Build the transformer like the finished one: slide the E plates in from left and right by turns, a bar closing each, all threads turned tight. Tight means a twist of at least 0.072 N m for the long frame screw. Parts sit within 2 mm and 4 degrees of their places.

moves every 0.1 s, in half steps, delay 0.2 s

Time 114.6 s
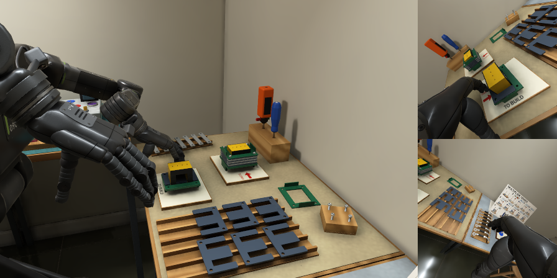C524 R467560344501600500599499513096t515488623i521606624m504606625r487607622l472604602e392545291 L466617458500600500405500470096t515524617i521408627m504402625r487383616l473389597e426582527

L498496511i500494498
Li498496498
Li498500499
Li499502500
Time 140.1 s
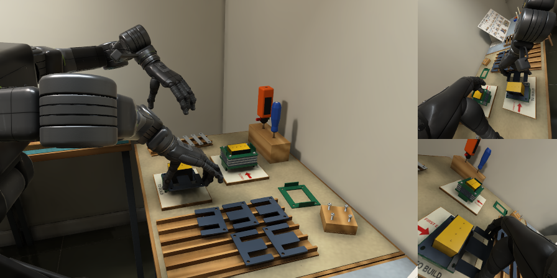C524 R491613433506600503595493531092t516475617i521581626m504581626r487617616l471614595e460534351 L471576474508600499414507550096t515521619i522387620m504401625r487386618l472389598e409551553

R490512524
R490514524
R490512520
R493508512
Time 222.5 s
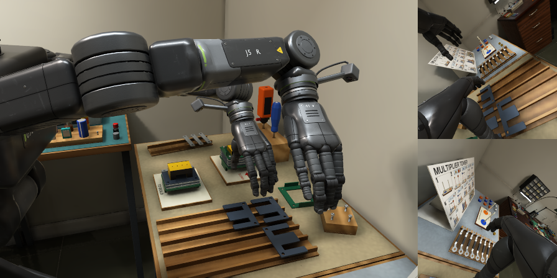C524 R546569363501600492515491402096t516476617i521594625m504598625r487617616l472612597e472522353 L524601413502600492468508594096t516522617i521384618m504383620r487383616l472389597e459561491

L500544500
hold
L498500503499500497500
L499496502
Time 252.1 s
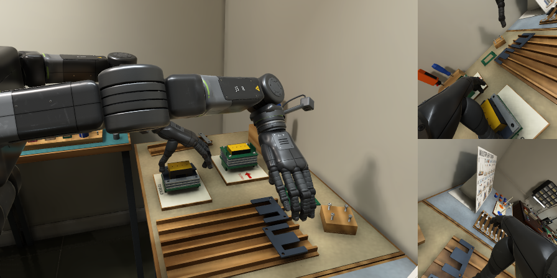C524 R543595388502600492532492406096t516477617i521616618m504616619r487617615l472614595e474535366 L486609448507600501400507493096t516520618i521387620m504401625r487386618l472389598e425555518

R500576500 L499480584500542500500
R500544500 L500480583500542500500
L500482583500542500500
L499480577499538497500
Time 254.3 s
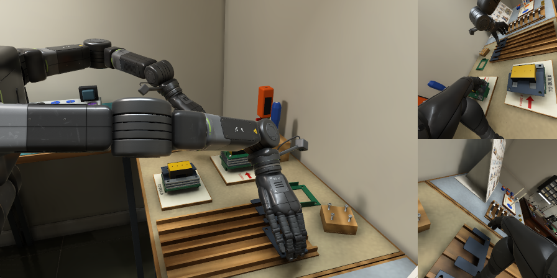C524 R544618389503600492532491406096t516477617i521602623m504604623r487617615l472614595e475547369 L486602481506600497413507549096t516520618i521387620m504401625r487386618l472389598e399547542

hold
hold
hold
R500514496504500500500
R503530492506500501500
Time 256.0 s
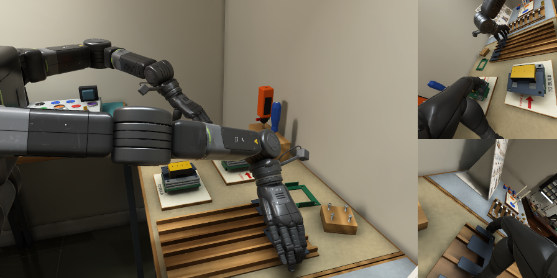C524 R544623387503600492532492406096t515478617i521592625m504594625r487617615l472614595e475551369 L485602481506600497413507549096t516520618i521387620m504401625r487386618l472389598e399547542

Ri500489500m500489500
Ri500488499m500490500
Ri500487499m499490500
hold
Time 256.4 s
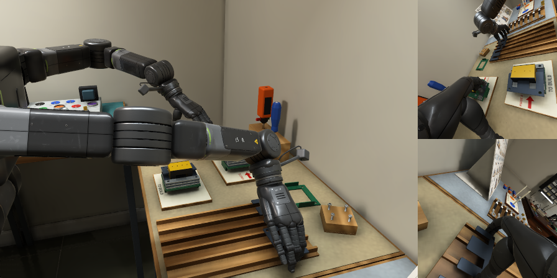C524 R544623387503600492532492406092t515477617i521584625m504584625r487617615l472614595e475551369 L486602481506600497413507549096t516520618i521387620m504401625r487386618l472389598e399547542

hold
Rt498502501m500493499
hold
hold
R497490498
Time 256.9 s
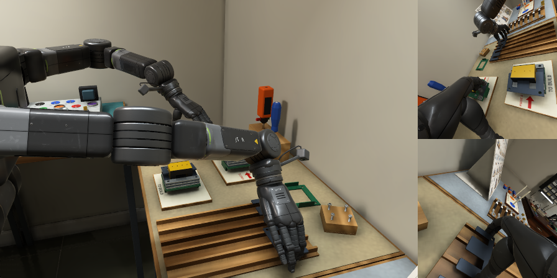C524 R544623387503600492532492406091t516476617i521582625m503582626r487617615l472614595e475551369 L486602481506600497413507549096t516520618i521387620m504401625r487386618l472389598e399547542

R498482496
R499476497
R498472499500498500500
R490466505500492500500
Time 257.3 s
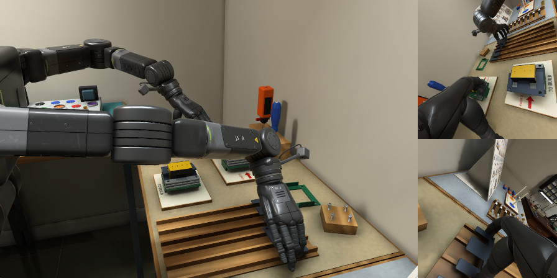C524 R544622386503600492532492406091t516476617i521582625m503582626r487617615l472614595e475550369 L486602481506600497413507549096t516520618i521387620m504401625r487386618l472389598e399547542

R478460512500484500500
R465448525500474500500e499444464
R455440533500466500500 Le503494499
R449434539500460500500
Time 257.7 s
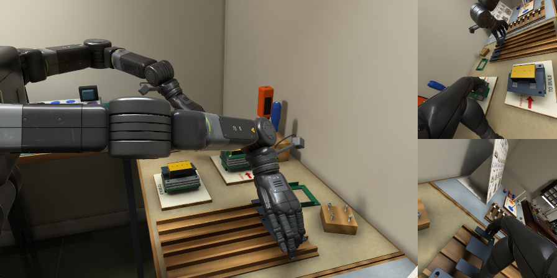C524 R542615388503600492539492408091t516476617i521582625m503582626r487617615l472614595e475545365 L486602481506600497413507549096t516520618i521387620m504401625r487386618l472389598e399547542

R447440540500458500500
R448450541500458500500
R448464541502458501500
R448478541502458501500
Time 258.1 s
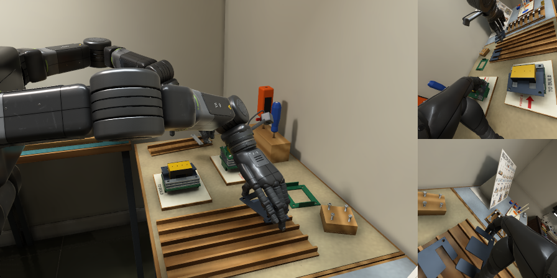C524 R533604396506600493562491422091t516476617i521582625m503582626r487617615l472614595e474533357 L485602481506600497413507549096t516520618i521387620m504401625r487386618l472389598e400547542

R448490541499458502500
R449496539500460500500e497484489
R448498541500460500500e495486492
R448498541502460501500e495486490
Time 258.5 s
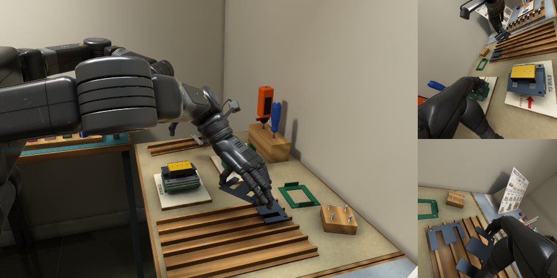C524 R523600404507600495581491443091t516476617i521582625m503582626r487617615l472614595e472528351 L486602481506600497413507549096t516520618i521387620m504401625r487386618l472389598e400547542

R448498541502458501500e495488492
R449496539500458500500e496492491
R449498539500458500500e497494493
R451498540502460501500
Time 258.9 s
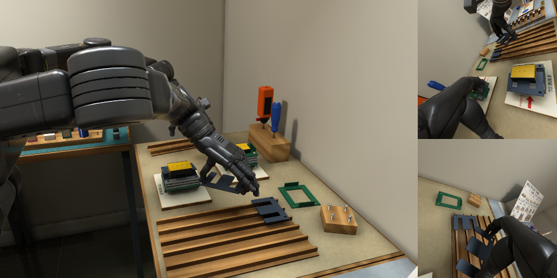C524 R513601413508600497594491467091t516476617i521582625m503582626r487617615l472614595e471525350 L485602481506600497413507549096t516520618i521387620m504401625r487386618l472389598e400547542

R449502539502460501500
R448506541500458500500
R448510541500458500500
R448514541500458500500
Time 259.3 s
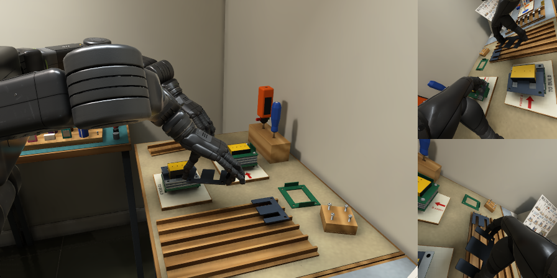C524 R504601421509600500599491495091t516476617i521582625m503582626r487617615l472614595e471525349 L486602481506600497413507549096t516520618i521387620m504401625r487386618l472389598e400547542

R449514539502460501500e502504508
R456514532502466501500
R468510525502474501500
R479506515500484500500
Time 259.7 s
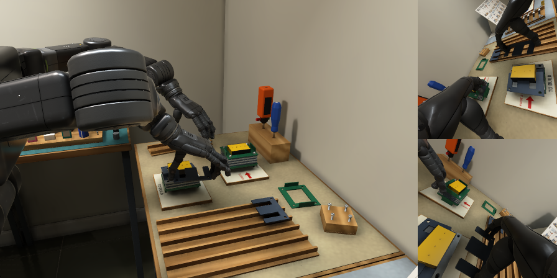C524 R494604429508600502597491522091t516476617i521582625m503582626r487617615l472614595e471526349 L486602481506600497413507549096t516520618i521387620m504401625r487386618l472389598e400546542

R491500506500492500500
hold
R498496499
hold
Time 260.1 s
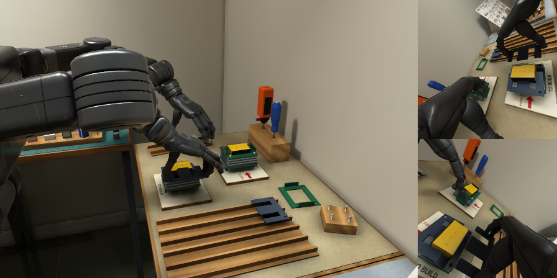C524 R491606432508600503594491532091t516476617i521582625m503582626r487617615l472614595e472527350 L486602481506600497413507549096t516520618i521387620m504401625r487386618l472389598e400546542

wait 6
R499498497
hold
hold
hold
R498514499499500502500
R497532501
R495540504498500503500
R495532508e506516520
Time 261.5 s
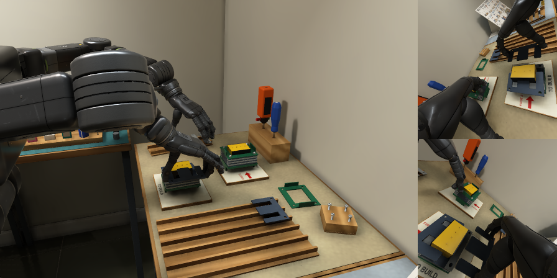C524 R491606432508600503594492532091t516476617i521582625m503582626r487617615l472614595e472527350 L485602481506600497413507549096t516520618i521387620m504401625r487386618l472389598e400546541

R494516510
R493504512
R491498518
R490496524
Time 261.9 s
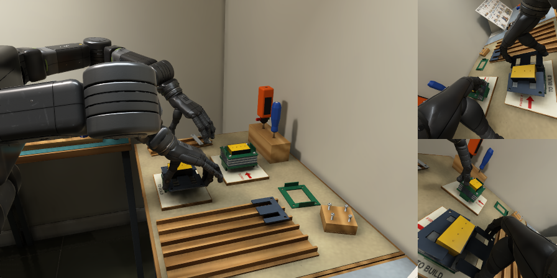C524 R490613433506600502595493532091t516476617i521582625m503582626r487617615l472614595e473531354 L486602481506600497413507549096t516520618i521387620m504401625r487386618l472389598e400546541

R489498526
R488500523
R491498514
hold
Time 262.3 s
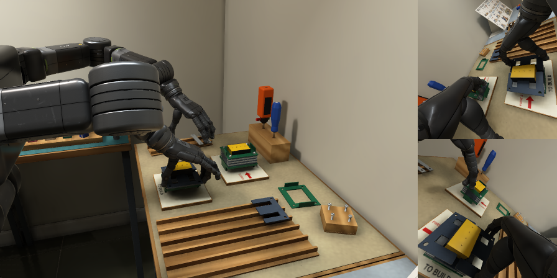C524 R489613438506600502594493532091t516476617i521582625m503582626r487617615l472614595e474532358 L485602481506600497413507549096t516520618i521387620m504401625r487386618l472389598e400546541

hold
hold
Rt500501500i500511500m500514501
Ri500514499
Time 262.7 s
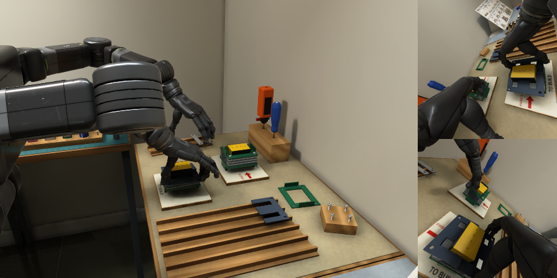C524 R488613440506600502595493532091t516476617i521582625m503582626r487617615l472614595e474532360 L486602481506600497413507549096t516520618i521387620m504401625r487386618l472389598e400546541

Ri499514499m500514500
Rt500499500i500508499m500511498
R501500498i500500501m500504499
Ri500497501
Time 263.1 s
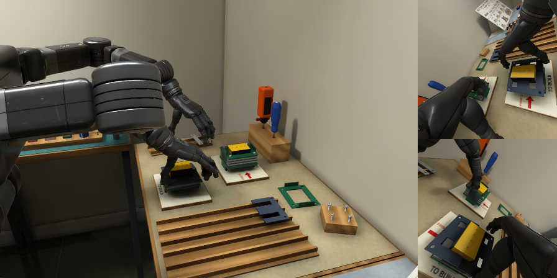C524 R488613440506600502594493532096t516477617i521595625m503595627r487617615l472614595e474532360 L485602481506600497413507549096t516520618i521387620m504401625r487386618l472389598e400546541

Ri500496500m501498499
hold
Ri500499500m500499500
hold
